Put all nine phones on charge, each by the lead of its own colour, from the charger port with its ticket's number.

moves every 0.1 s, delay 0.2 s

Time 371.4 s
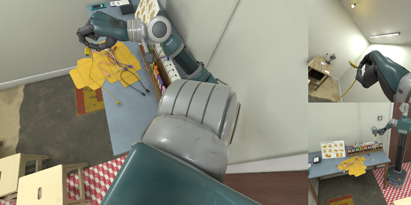C562 R453579341419559497442419491000t518539607i519551608m507545562r490543556l478542551e563614308 E437562

R548541511497500491500t502513492i503489492
R547541510499499490500t502514491i503487491
R545543507500499490500t502516490i503486490
R543545502501500489500t502518488i503485488
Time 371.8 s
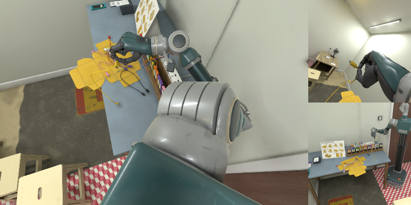C562 R472597345427568495432426497000t518539607i519551608m507545562r490543556l478542551e571614293 E437562

R539547494501501488500i504484488
R534548485502501486500e517489469
R528549476503502485500e516488464
R523550470503502485500
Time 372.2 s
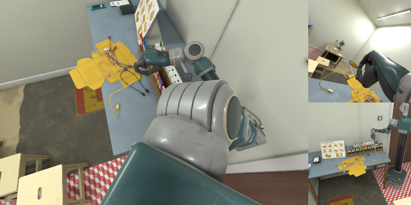C562 R490617344438579497421438496000t518540607i519551608m507545562r490543556l478542551e577612280 E437562

R515551467502503484500
R508551467502503482500
R500552468502502481500
R492553470501502481500
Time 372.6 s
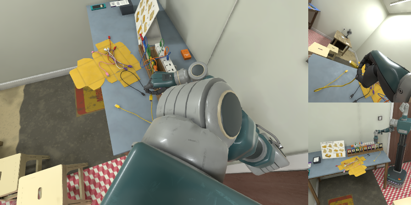C562 R498639332458591502409458498000t518540607i519551608m507545562r490543556l478542551e580608264 E437562

R483553473500502480500e495504498
R475552475499501480500e500503518
R469551478499500483500e494511526
R465550481499500486500e479523520
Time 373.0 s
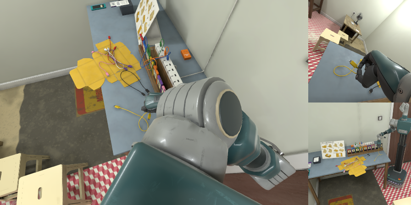C562 R493662321485599503401485500000t518540607i519551608m507545562r490543556l478542551e580608263 E437562

R461544485498499490500e473527521
R461537488498498494500e472525520
R465530493498498498500
R470524495498499500500
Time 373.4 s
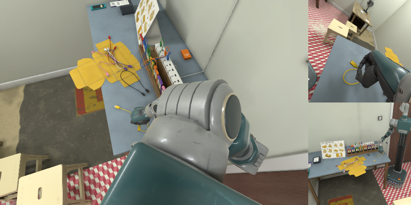C562 R479681314500600501400500499000t518540607i519551608m507545562r490543556l478542551e570618272 E437562

R476518496498499500500
R482513497
R490507498
hold
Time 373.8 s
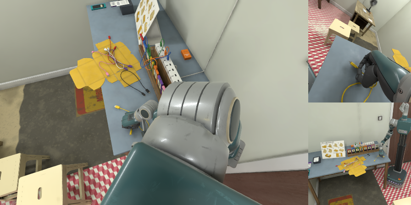C562 R469689312501600498400501497000t518540607i519551608m507545562r490543556l478542551e561624274 E437562

hold
hold
hold
hold
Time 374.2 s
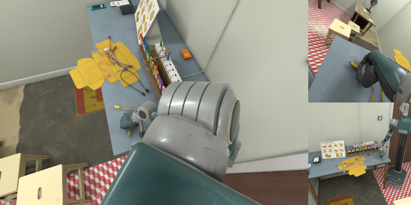C562 R468690312500600498400500497000t518540607i519551608m507545562r490543556l478542551e560625274 E437562

hold
Rt502517489i503485489m500500501
Rt501507494i501495494m500499504r500499502l501499503
Rt500493498i499510499m500499509r500499504
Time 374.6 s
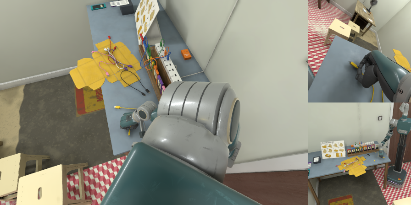C562 R468690312500600498400500497000t518540607i519551608m507545562r490543556l478542551e560624274 E437562

Rt499486500i498517500m500499506r500498508l501498507
Rt500484501i498517501r500499504l500499504
Rt500491501i499509501m500500502
Ri500502500m499500505r500500502l500500502
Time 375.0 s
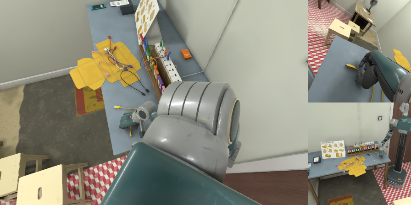C562 R468690312500600498400500497012t517528606i517567608m507544570r490541563l479539557e560624274 E437562

hold
R499497499m500500502
R499488500r500500502l500500501
R501478502
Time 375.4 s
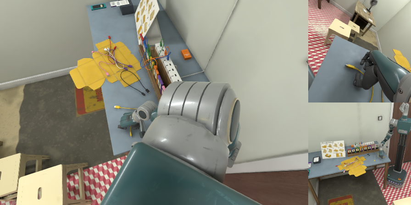C562 R468689312500600498400500497016t518525607i517569608m506544574r490541565l479539559e560624274 E437562

R504469507
R507466512e509494511
R508467516e508494514
R508472516e507494515
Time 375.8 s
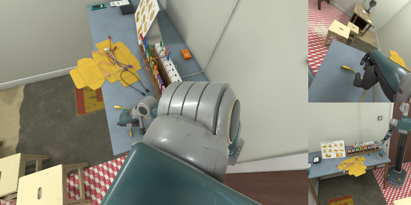C562 R470678315500600498400500497016t518525607i517569608m506543574r490541566l478539560e563623277 E437562

R507477514e506494514
R505483510e504496511
R502491505
hold
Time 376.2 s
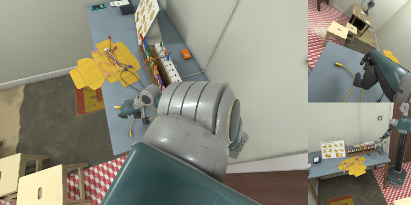C562 R473668321500600498400500497016t518525607i517569608m506543574r490541566l478539560e565621281 E437562

hold
R500500499
hold
R500495499t500505500i500496500
R499482499i500495500
R499467499i500495500
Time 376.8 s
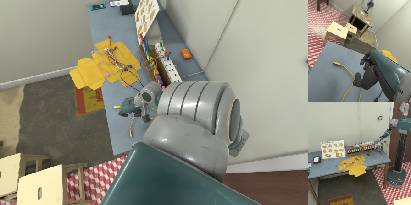C562 R473667321500600498400500497015t518526607i517568608m506543574r490541566l478539560e566620282 E437562

R499453499t500502500
R500444499499500500500e500496520
R499440499t500500499i501496499r500500499e496497525
R499441499t500499500i500499500r500499500e493497530
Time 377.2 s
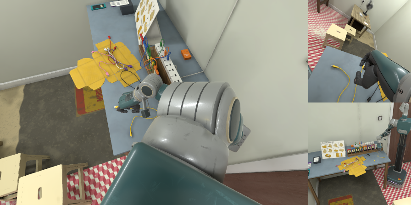C562 R473649321500600498400500498008t518530607i518563608m506543574r490541566l478539560e567619288 E437562

R499446499t500502499i500498499e492496532
R499454499t500501500i500502500e491495531
R499464499e491495527
R499474499e492496521
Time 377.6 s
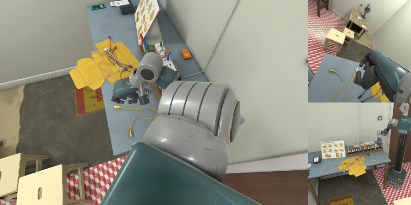C562 R473626321500600498400500498006t518531606i518562607m506543574r490540566l478539560e563617300 E437562

R499487499e496498511
Re499499503
R500500499
hold
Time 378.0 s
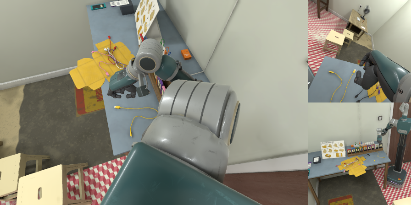C562 R473619321500600498400500498007t518531606i518563607m506543574r490540566l478539560e561616305 E437562

B498500500
B492501500
B481502500
B468502500
B458503500
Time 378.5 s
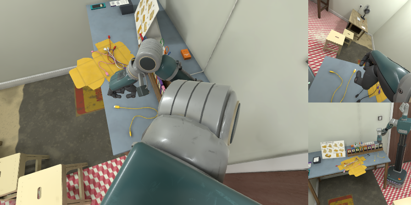C562 R473620321501600497400500498007t518531606i518563607m506543574r490540566l478539560e563616304 E437562

B450503500
B445504500
B442504500
B442505500
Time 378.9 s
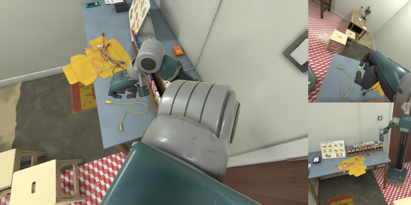C562 R473619321500600497400500498007t518531606i518563607m506543574r490540566l478539560e562616305 E437562

R499500499 B444504500
B448504500
B455503500
B465503500
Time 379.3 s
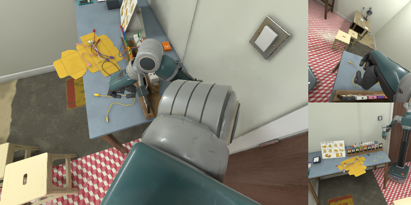C562 R472619321500600498400500498007t518531606i518563607m506543574r490540566l478539560e561616306 E437562

B476502500
B487501500
hold
hold
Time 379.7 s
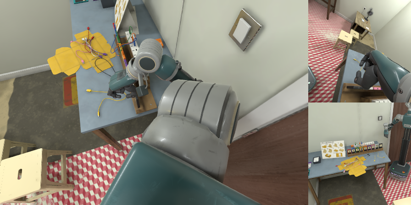C562 R472619321500600498400500498007t518531606i518563607m506543574r490540566l478539560e560616306 E437562

hold
hold
hold
hold
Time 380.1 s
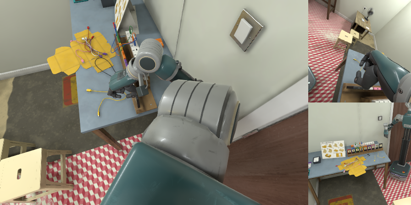C562 R473619321500600497400500498007t518531606i518563607m506543574r490540566l478539560e562616305 E437562

R498501502500502500500
R494504509498508501500
R488508519496515502500
R482514530493523502500
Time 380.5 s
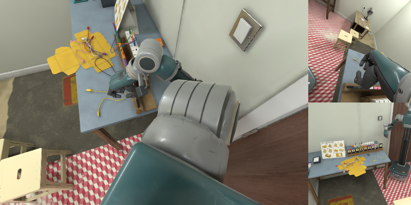C562 R472620323500600496400500502007t518531606i518563607m506543574r490540566l478539560e560617305 E437562

R477520539491530502500
R473526546490536503500
R470531549489540504500e468516494
R468537550489542504500e464516495
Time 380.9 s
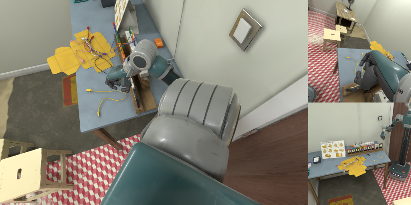C562 R463628338493599485409499542007t518531606i518563607m506543574r490540566l478539560e551623303 E437562

R466542549490543504500e459515495
R463544545492542504500e455514494
R460543539494540504500e452511494
R458541531496537504500e451508494
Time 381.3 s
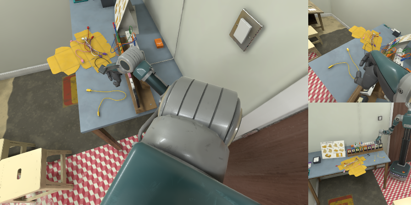C562 R448645358476595479448506585007t518531606i518563607m506543574r490540566l478539560e535629301 E437562

R457536524499532504500e452505495
R457529516502527504500e454502495
R458521510504522504500e458500495
R461515505505518504500e462497496
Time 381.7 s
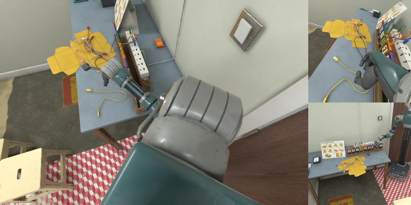C562 R430660369463593490492508599007t518531606i518563607m506543574r490540566l478539560e515631299 E437562

R465509502505513504500e468496497
R472505500504509503500e475496498
R480502499503506503500e482497499
R489500499
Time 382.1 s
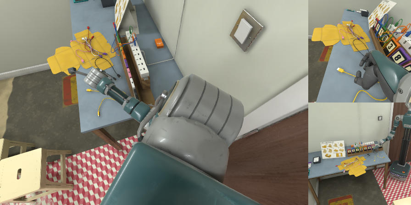C562 R415665372458591503511502599007t518531606i518563607m506543574r490540566l478539560e502630297 E437562

R496499498501501501500
hold
hold
hold
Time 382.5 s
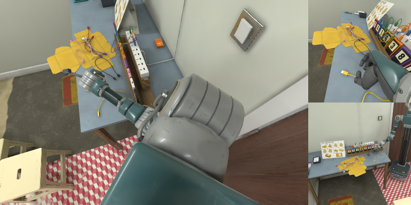C562 R412665371456590506514501599007t518531606i518563607m506543574r490540566l478539560e500629297 E437562

hold
hold
R501499500
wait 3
R504509499e506500506
R506521499501500500500e513499511
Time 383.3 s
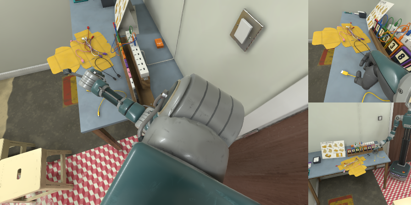C562 R412665372456590505514501599007t518531606i518563607m506543574r490540566l478539560e500629297 E437562

R504530500e513497516
R499530501e504496514
R495527501e494496507
R493521499e489497502
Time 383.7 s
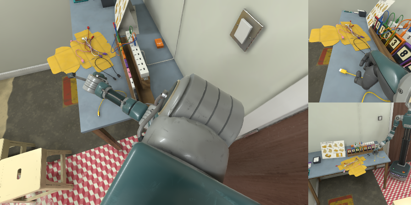C562 R413674372457590506514500599007t518531606i518563607m506543574r490540566l478539560e503628302 E437562

R495512498
hold
hold
hold
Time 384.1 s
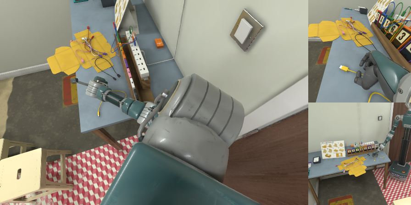C562 R411682373457590506514500599007t518531606i518563607m506543574r490540566l478539560e501628302 E437562

R492505500500500499500
R484511500e480491509
R480516500500500499500e477488513
R484518501e476488511
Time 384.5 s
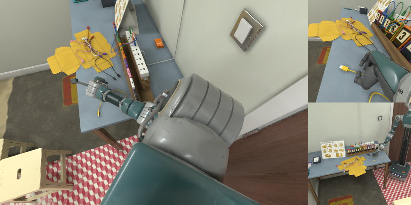C562 R410683373457590506514500599007t518531606i518563607m506543574r490540566l478539560e499627302 E437562

R491517500500500499500
R497514498
R501508498
hold
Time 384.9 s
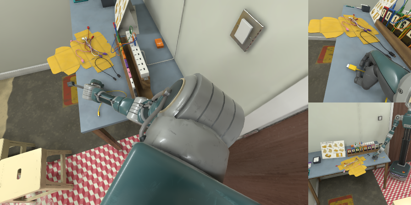C562 R404691373458591506514500599007t518531606i518563607m506543574r490540566l478539560e490623306 E437562

Ri499500501
Rt499499501
Rt500502501i500498501
Rt500504501i500496501
hold
Rt499503500i500495500
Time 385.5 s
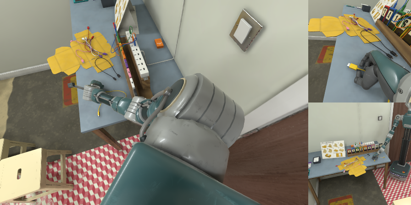C562 R403691374458590506514500599006t518532606i518562607m506543574r490540566l478539560e489622306 E437562

Rt499502500i500495500
hold
Rt499502501i500496501
Ri500496501
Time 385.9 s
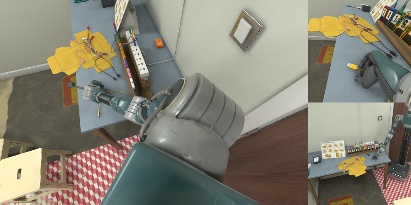C562 R403691374458590506514500599000t518536606i519557607m506543574r490540566l478539560e489622306 E437562

Rt499502500i500496500
Rt499503500i500496500
Rt499499500i500499500
Rt500503498i501496498m500500499r500501499l501500499
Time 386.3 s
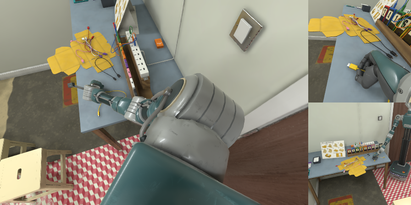C562 R403691374458590506514500599000t518537606i519553608m506543574r490540566l478539560e489622306 E437562

Rm500500497r500500497l501500498
Rl501500497
R502503498t500504498i501496498m500500497r500500497
Rt500505498i501495498m500500497r500500497l500500498
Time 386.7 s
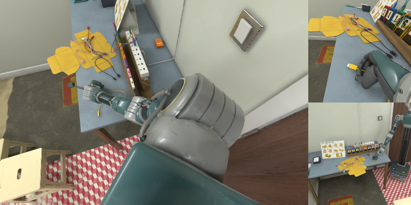C562 R403692374458591506514500599000t518537606i519552607m507543572r490540564l479539558e489622306 E437562

hold
Rt499506497i500494497m500500497r500501498l500501498
hold
Rt500507497i501493496m500501498r500501498l500501498
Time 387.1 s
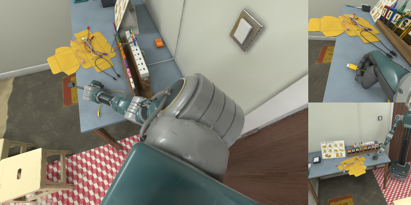C562 R403692374458590506514500599000t519537606i520552607m507543569r490540561l479539556e489622306 E437562

Rt500508496
Rt500509496i501492496r499501499
R502504498
Rt501510495i502491495
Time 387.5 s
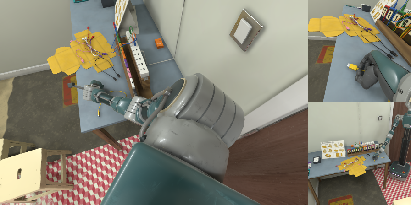C562 R403692374458590506514500599000t518537606i519552607m507544566r490541559l479541553e489622306 E437562

hold
Rt501511494i502490494
hold
Rt501512494i502489493m500500499r500501499
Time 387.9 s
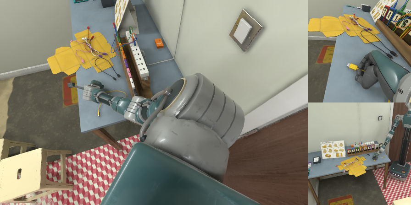C562 R403692374458590506514500599000t518537606i519552607m507544566r490541559l478541553e489622306 E437562

R502501499t501513493i502488493
R504492502i502488492
R505480507t501514492i502487491
R506465512500500499500t501515491i503486490
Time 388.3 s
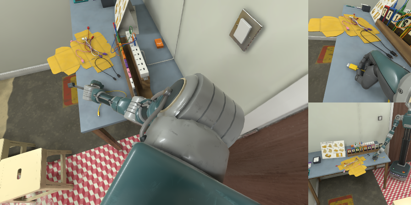C562 R403691374458591506514500599000t518537606i520552608m507544565r490542558l478541553e490623306 E437562

R507455515500499496500t501513493i502488492m500500499r500500499l500501499
R507447518499499491500t501511495i502490494m500500498r500501498l500501498
R506441520499498487500t501512494i503488493
R505439521498497486500t501514492i503486490e489479528
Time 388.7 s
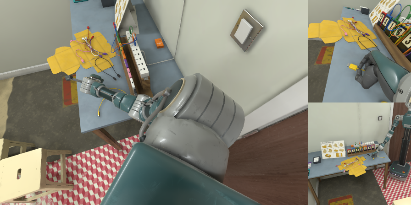C562 R406677379462592506514499599000t518538606i519552608m507544565r490542558l478541553e493622310 E437562

R505439521498497486500t502516490i504484488m500501499r500500499
R506439521498497487500t502518488i504482486
R506439520499496488500t502516490i504484488
R506438519499496488500t501512494i503488492m500500499r500501499l500500499
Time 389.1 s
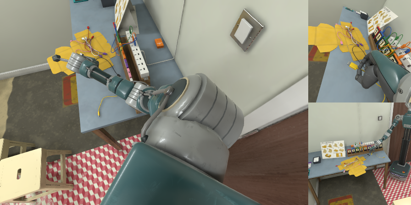C562 R409652388481598502510500599000t518538606i519552608m507545563r490543556l478542551e488612321 E437562

R506438519499496489500t501511494i503489493
R506438519500496489500
R506439519500495490500
R505438518500495491500
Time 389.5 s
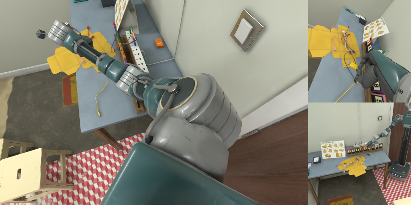C562 R412627397497600500504500600000t518538606i519552608m507545562r490544555l478542550e481599330 E437562

R505438517500495491500
R504437516501495492500
R504437515501495493500
R502437513501494494500
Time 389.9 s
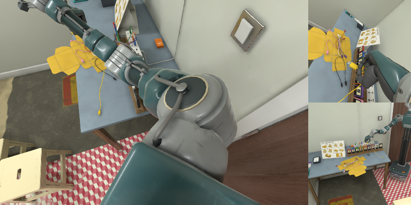C562 R414602404510599500497500600000t518538606i519552609m507545562r490544555l478542550e474582337 E437562

R498438508501494494500
R489444495501494495500
R479455479501493495500
R469471464501493496500
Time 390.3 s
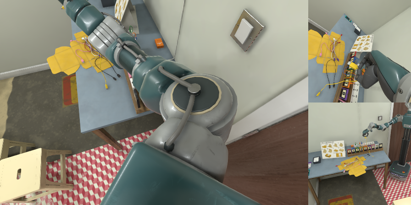C562 R414576410519598502489500599000t518538606i519552609m507545562r490544555l478542550e467562338 E437562

R463485454501493497500
R462493452501493498500
R466494455500494498500e481492481
R471493461500494499500e484490484
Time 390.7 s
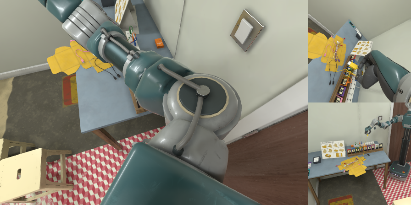C562 R403566398523597505480500598000t518538606i519552609m507545562r490544555l478542550e460557333 E437562

R476494466500495500500
R481496472500496500500m500500501
R485496479500497500500
R492497488
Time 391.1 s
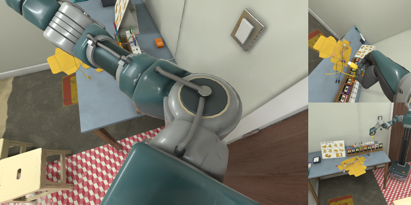C562 R390563382525597508472500596000t518538606i519552609m507545562r490544555l478542550e454555326 E437562

hold
hold
hold
hold
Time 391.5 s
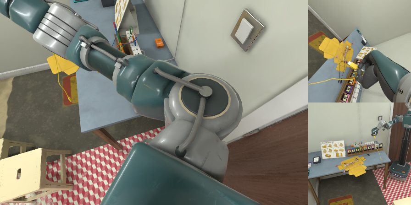C562 R386562377525597508469500595000t518538606i519552609m507545563r490544555l478542550e452554323 E437562

hold
R502499496
hold
hold
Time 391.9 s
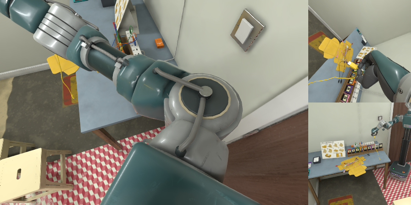C562 R386562377525597508469500595000t518538606i519552609m507545563r490544555l478542550e452554323 E437562

hold
R501499498
hold
hold
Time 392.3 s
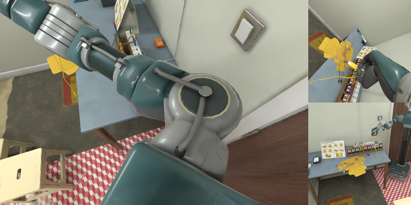C562 R386562376525597508469500595000t518538606i519552609m507545563r490544555l478542550e452554323 E437562

hold
hold
hold
hold
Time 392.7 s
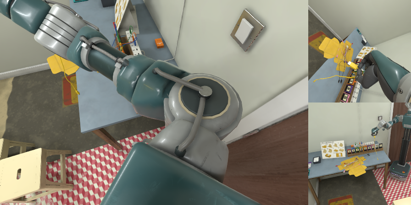C562 R386562376525597508469500595000t518538606i519552609m507545563r490544555l478542550e452554323 E437562

hold
hold
hold
hold
